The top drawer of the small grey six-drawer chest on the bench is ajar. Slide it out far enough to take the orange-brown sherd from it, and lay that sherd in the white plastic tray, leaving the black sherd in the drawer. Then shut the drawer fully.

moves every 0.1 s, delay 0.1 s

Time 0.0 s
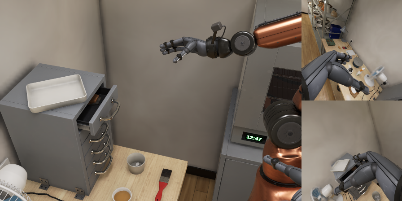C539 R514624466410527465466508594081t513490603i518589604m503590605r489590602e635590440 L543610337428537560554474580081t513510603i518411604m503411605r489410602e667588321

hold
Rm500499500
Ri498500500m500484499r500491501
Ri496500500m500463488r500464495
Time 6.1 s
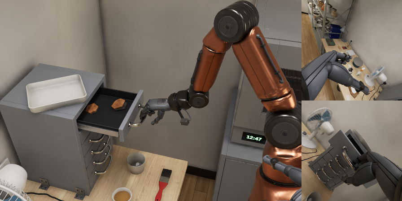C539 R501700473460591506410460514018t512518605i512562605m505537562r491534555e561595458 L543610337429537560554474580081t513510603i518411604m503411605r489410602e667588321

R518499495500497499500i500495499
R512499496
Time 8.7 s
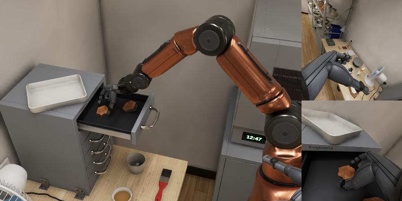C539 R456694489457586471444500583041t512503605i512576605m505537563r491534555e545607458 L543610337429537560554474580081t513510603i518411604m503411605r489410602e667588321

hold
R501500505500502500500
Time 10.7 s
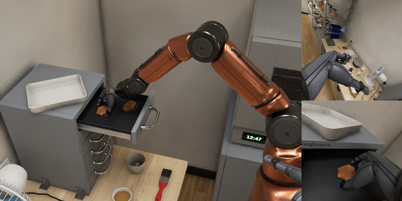C539 R454699490456586473448500586041t513503605i512576605m505537563r491534555e541610457 L544610337428537560554474580081t513510603i518411604m503411605r489410602e667588321

hold
R500500499
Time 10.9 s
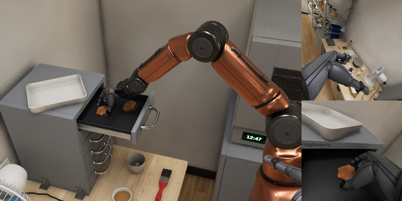C539 R454699490456586473448500586041t513503605i512576605m505537563r491534555e541610457 L543610337429537560554474580081t513510603i518411604m503411605r489410602e667588321

hold
hold
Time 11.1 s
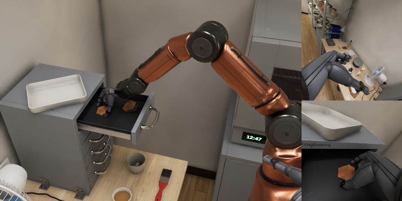C539 R454699490456586473448500586041t513503605i512576605m505537563r491534555e541610457 L543610337428537560554474580081t513510603i518411604m503411605r489410602e667588321

Rt500501500i500498500
R500501500t500505500i500494500m500500498r500500498
Rm500500497
Rt500505500i501495500r500500498
Rt499502500i500498500m500500497r500500498
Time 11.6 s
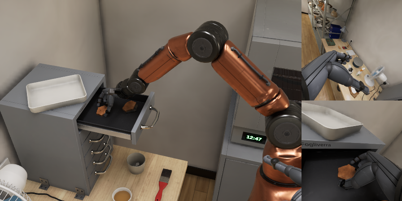C539 R454699490456586473448500586036t513505605i513572605m505537561r491534554e540610457 L543610337429537560554474580081t513510603i518411604m503411605r489410602e667588321

Rt499500500i500501500r500500498
Rt499504500i500497500
Rt499505500i500495500m500500499r500501499
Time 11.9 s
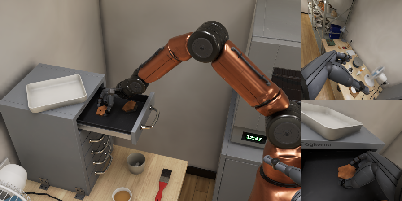C539 R454699490456586473448500586034t513507605i513571605m505537558r491534552e540610457 L543610337428537560554474580081t513510603i518411604m503411605r489410602e667588321

R500500500m500500499r500501499
R503493502t499506500i500495500m500500498r500501499
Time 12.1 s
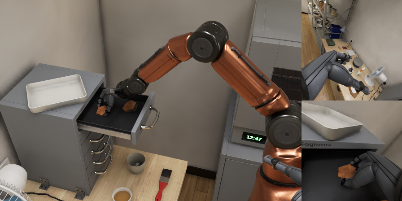C539 R454699490456586473448500586030t513509605i513568605m505537557r491535551e541610457 L543610337428537560554474580081t513510603i518411604m503411605r489410602e667588321

R506483504t499506499i500495499r500500499
R506470504t500506499i500495499
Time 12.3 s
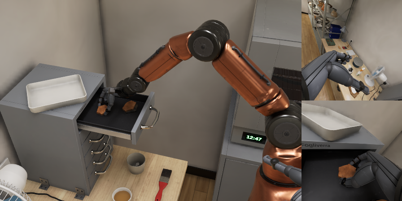C539 R455697491456586473448500586029t513511605i513567605m505537556r491535551e541610457 L543610337429537560554474580081t513510603i518411604m503411605r489410602e667588321

R504461502500501500500t501506499i500494499r500500499
R501455500i500494500
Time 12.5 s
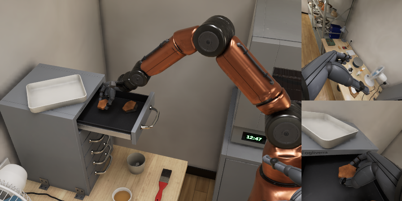C539 R456688492456586473449500586028t513511604i513567605m505537556r491535550e546604456 L543610337429537560554474580081t513510603i518411604m503411605r489410602e667588321

R497453499500501500500
R487457500
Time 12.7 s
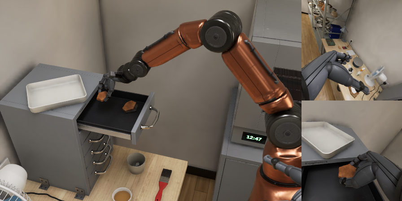C539 R456677491455586474450500586028t513511604i512567605m505537556r491535549e550600454 L543610337428537560554474580081t513510603i518411604m503411605r489410602e667588321

R475464499500502500500
R464478499500503500500
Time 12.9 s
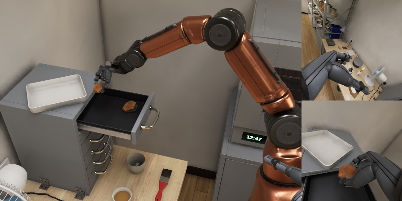C539 R453671491455586474450500587028t513511604i512566605m505537556r491535549e550599454 L544610337428537560554474580081t513510603i518411604m503411605r489410602e667588321

R455491498501504500500
R452500498501504500500
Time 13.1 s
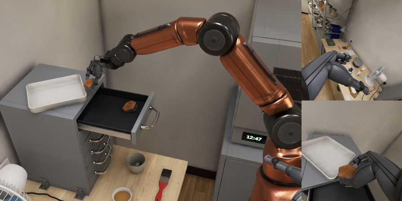C539 R441667491455586476453500588028t513511604i512566605m505537556r491535549e542605451 L544610337428537560554474580081t513510603i518411604m503411605r489410602e667588321

R452502497500503500500
R458504499500503500500
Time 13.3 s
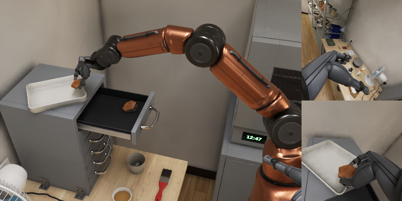C539 R433667491455586477455500589028t513511604i512566605m505537556r491535549e538609450 L543610337429537560554474580081t513510603i518411604m503411605r489410602e667588321

R465506499500503501500
R476507499
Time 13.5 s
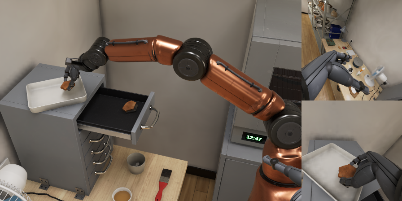C539 R423669490454586478457501590028t513511604i512566605m505537556r491535549e527625449 L543610337428537560554474580081t513510603i518411604m503411605r489410602e667588321

R484508499501501501500
R492504500
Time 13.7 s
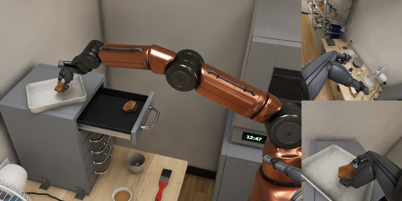C539 R419671490454586478458500591028t513511604i512566605m505537556r491535549e524633449 L543610337429537560554474580081t513510603i518411604m503411605r489410602e667588321

hold
R500498500500500501500
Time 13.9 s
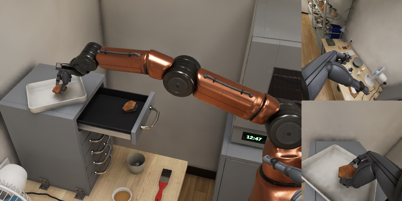C539 R419672490454586479458500591028t513511604i512566605m505537556r491535549e523634449 L543610337429537560554474580081t513510603i518411604m503411605r489410602e667588321

hold
hold
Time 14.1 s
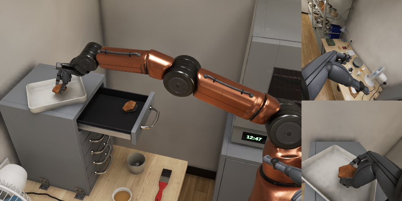C539 R419672490453586479458500591028t513511604i512566605m505537556r491535549e524634449 L543610337428537560554474580081t513510603i518411604m503411605r489410602e667588321

R501502500
R501504500
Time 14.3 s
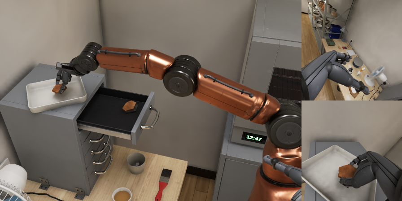C539 R419672490453586479458500591028t513511604i512566605m505537556r491535549e524634449 L543610337429537560554474580081t513510603i518411604m503411605r489410602e667588321

R500504500
R500505500
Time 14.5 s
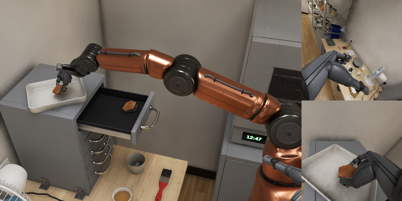C539 R419673490453586479458500591028t513511604i512566605m505537556r491535549e524634449 L543610337429537560554474580081t513510603i518411604m503411605r489410602e667588321

R501505500
R501505500
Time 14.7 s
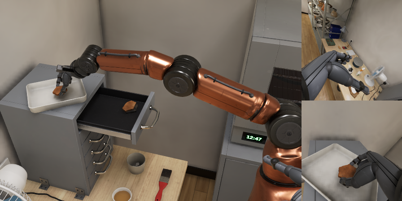C539 R419675490453586479458500591028t513511604i512566605m505537556r491535549e524634449 L543610337429537560554474580081t513510603i518411604m503411605r489410602e667588321

R500505500
R500505500
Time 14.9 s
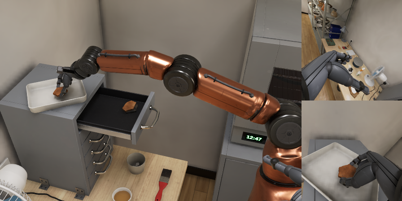C539 R419676490453586479458500591028t513511604i512566605m505537556r491535549e523634449 L543610337429537560554474580081t513510603i518411604m503411605r489410602e667588321

R500505500
R501505500
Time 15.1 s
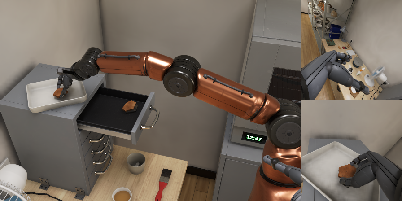C539 R419677490453586479458500591028t513511604i512566605m505537556r491535549e523634449 L543610337429537560554474580081t513510603i518411604m503411605r489410602e667588321

R501506500
R500505500
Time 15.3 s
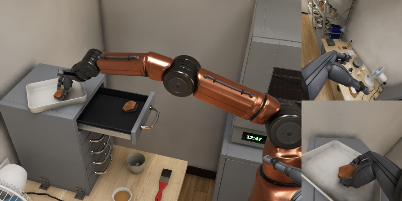C539 R419678490453586479458500591028t513511604i512566605m505537556r491535549e523634449 L543610337429537560554474580081t513510603i518411604m503411605r489410602e667588321

R500505500
R500504500
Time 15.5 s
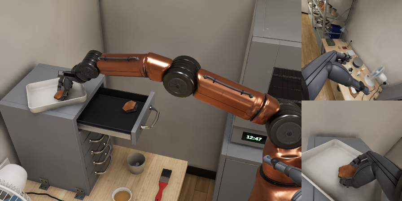C539 R419679490453586479458500591028t513511604i512566605m505537556r491535549e523635449 L543610337429537560554474580081t513510603i518411604m503411605r489410602e667588321

R500499500
hold
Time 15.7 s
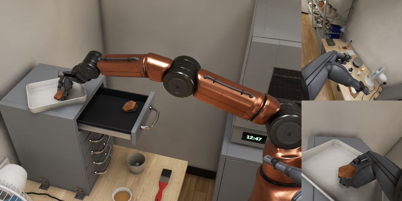C539 R419679490453586479458500591028t513511604i512566605m505537556r491535549e523635449 L543610337428537560554474580081t513510603i518411604m503411605r489410602e667588321

R500500500t499506500
hold
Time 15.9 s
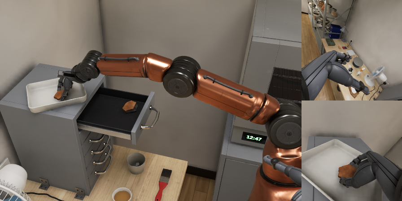C539 R418679490453586479458500591028t513511604i512566605m505537556r491535549e523635449 L543610337429537560554474580081t513510603i518411604m503411605r489410602e667588321

hold
hold
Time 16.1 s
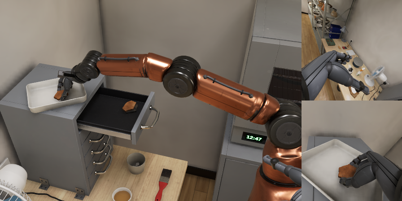C539 R419679490453586479458500591028t513511605i512566605m505537556r491535549e523635449 L543610337429537560554474580081t513510603i518411604m503411605r489410602e667588321

Rt500505500
Rt500502500i500498500
R500499500t500499500i500501500
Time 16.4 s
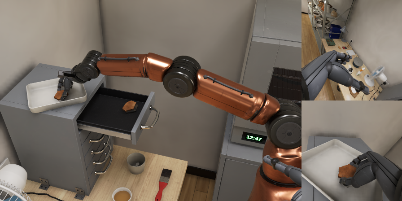C539 R419679490453586479458500591028t513511605i512566605m505537556r491535549e523635449 L543610337429537560554474580081t513510603i518411604m503411605r489410602e667588321

Rt500497500i500503500
Rt500495500i500505500
Rt500491500i500509500m500500502r500499502
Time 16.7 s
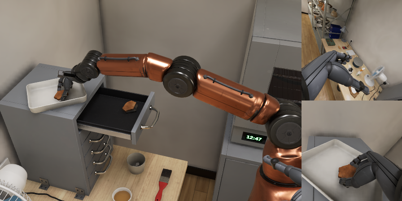C539 R419679490453586479458500591031t513509605i512569605m505537556r491535549e523635449 L543610337429537560554474580081t513510603i518411604m503411605r489410602e667588321

Rt500494500m500500504r500499504
Rm500500505r500499504
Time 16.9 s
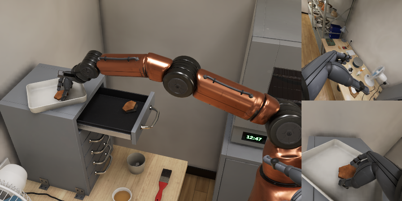C539 R419679490453586479458500591039t513504605i512574606m505537557r491534551e523635449 L543610337429537560554474580081t513510603i518411604m503411605r489410602e667588321

Rm500500504r500500504
hold
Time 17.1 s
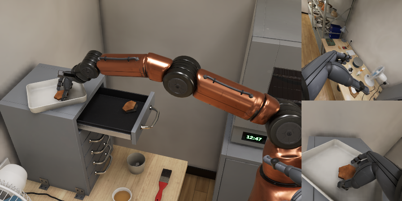C539 R419679490453586479458500591041t513502605i512577605m505537560r492534553e523635449 L543610337429537560554474580081t513510603i518411604m503411605r489410602e667588321

R501498500
R502489500m500500501
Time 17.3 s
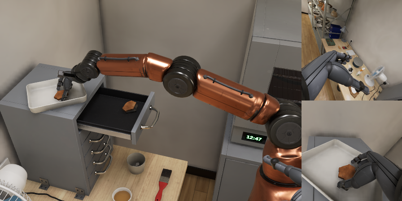C539 R419679490453586479458500591042t513502605i512577605m505537562r491534555e523634449 L543610337429537560554474580081t513510603i518411604m503411605r489410602e667588321

R503479499
R510472498501499500500
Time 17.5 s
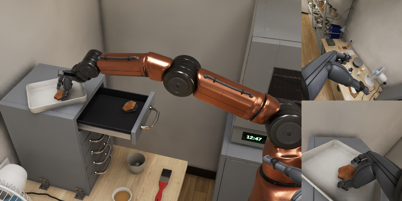C539 R419676490453586479458500591042t513502605i512577605m505536562r491534555e524632449 L543610337429537560554474580081t513510603i518411604m503411605r489410602e667588321

R518470497502497500500
R522477496505493501500
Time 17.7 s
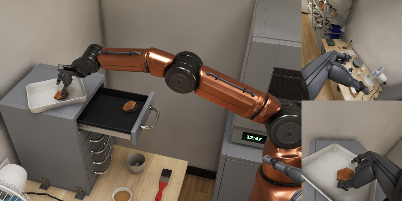C539 R420672490453586479458499591042t513502605i512577605m505536562r491534555e525628448 L543610337429537560554474580081t513510603i518411604m503411605r489410602e667588321

R524489496509488501500
R527498495511485503500
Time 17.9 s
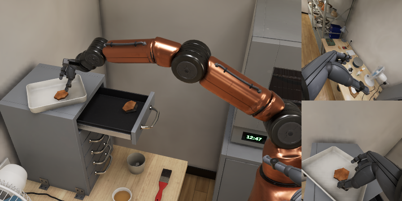C539 R426666489454587480451494587042t513502605i512577605m505536562r491534555e533614448 L543610337428537560554474580081t513510603i518411604m503411605r489410602e667588321

R531502494510485504500
R535504493510486505500
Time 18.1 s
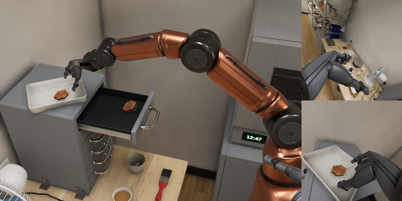C539 R433666487454587482442485580042t513502605i512577605m505536562r491534555e540607449 L543610337429537560554474580081t513510603i518411604m503411605r489410602e667588321

R538505493510486506500
R543507491509486506500
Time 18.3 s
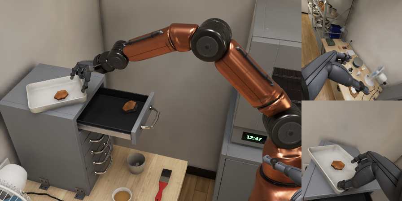C539 R440666486452586484435476572042t513502605i512577605m505536562r491534555e547601452 L543610337429537560554474580081t513510603i518411604m503411605r489410602e667588321

R548508490509487507500
R551510489508489506500
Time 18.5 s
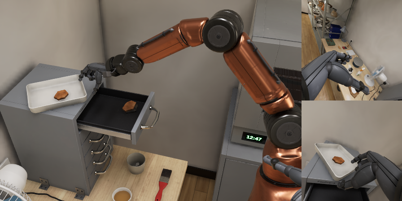C539 R447667485450585485430470565042t513502605i512577605m505536562r491534555e551599453 L543610337429537560554474580081t513510603i518411604m503411605r489410602e667588321

R552512489507491503500
R551512489508493500500
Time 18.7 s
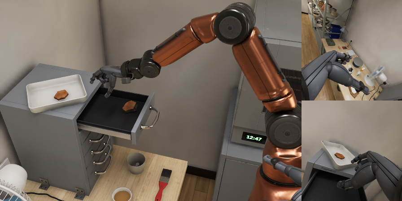C539 R458669482447584487427462557042t513502605i512577605m505536562r491534555e558594455 L543610337429537560554474580081t513510603i518411604m503411605r489410602e667588321

R551512489510493498500
R551512489511492495500
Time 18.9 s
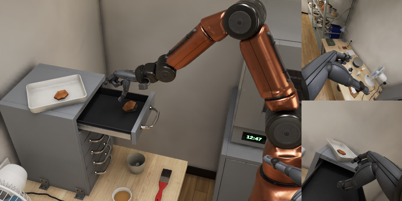C539 R469672480447584489424458550042t513502605i512577605m505536562r491534555e564591454 L543610337429537560554474580081t513510603i518411604m503411605r489410602e667588321

R551512489511492492500
R550512489512493490500
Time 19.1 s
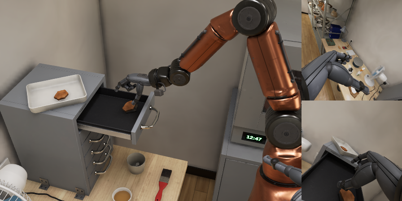C539 R481675478450586494420457542042t513502605i512577605m505536562r491534555e570588454 L543610337429537560554474580081t513510603i518411604m503411605r489410602e667588321

R548512490512493490500
R541511491510492492500
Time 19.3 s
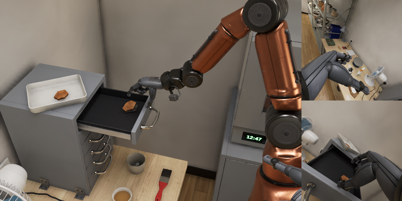C539 R495678475458591501414460531042t513502605i512577605m505536562r491534555e579585452 L543610337429537560554474580081t513510603i518411604m503411605r489410602e667588321

R532511493508492494500
R521515496505494497500
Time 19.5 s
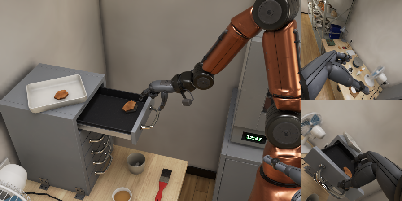C539 R504681473463593505410462523042t513502605i512577605m505536562r491534555e582584451 L544610337428537560554474580081t513510603i518411604m503411605r489410602e667588321

R513520499502495499500
R507525501500496500500
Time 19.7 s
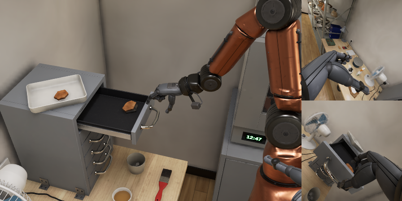C539 R508684472464593507409463517042t513502605i512577605m505536562r491534555e580585452 L544610337428537560554474580081t513510603i518411604m503411605r489410602e667588321

R502526501500496500500
R491520504500497501500
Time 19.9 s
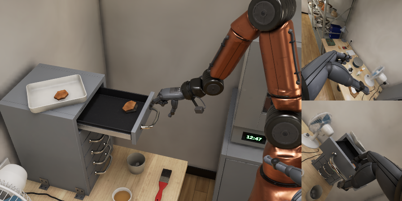C539 R509690473463593506408463515042t513502605i512577605m505536562r491534555e573588455 L543610337429537560554474580081t513510603i518411604m503411605r489410602e667588321

R480512507500499502500
R470506508501502502500
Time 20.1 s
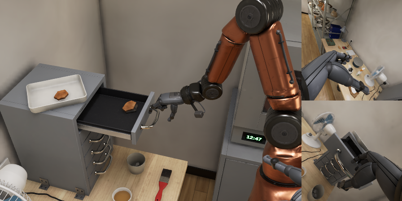C539 R507693473463593505408462513042t513502605i512577605m505536562r491534555e570589456 L543610337429537560554474580081t513510603i518411604m503411605r489410602e667588321

R463502509501504503500
R459501511501504503500
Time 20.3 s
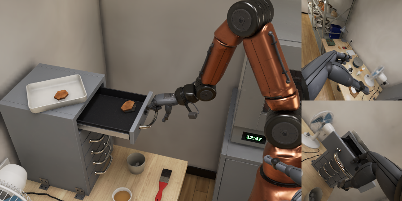C539 R502695475461592506409461514040t513502605i512573606m505536562r491534555e565592457 L544610337428537560554474580081t513510603i518411604m503411605r489410602e667588321

R458501511501504502500i501506500
R459501511500504502500i501506499
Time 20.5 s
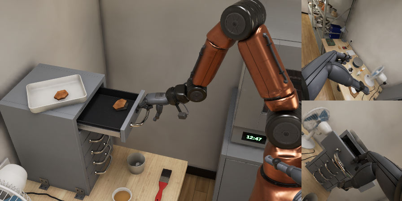C539 R491695478459591508411458517040t513502605i513572606m505536562r491534555e558596457 L544610337428537560554474580081t513510603i518411604m503411605r489410602e667588321

R460501510500504503500i500507499
R460500510501504503500
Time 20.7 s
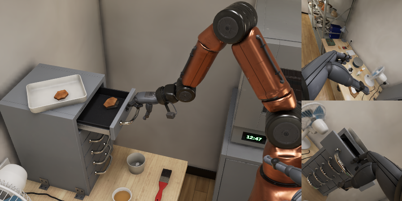C539 R482695481458590509412457520040t513502605i513573606m505536562r491534555e554598457 L543610337428537560554474580081t513510603i518411604m503411605r489410602e667588321

R460500510501503503500i500507499
R461500510501503503500i500508499
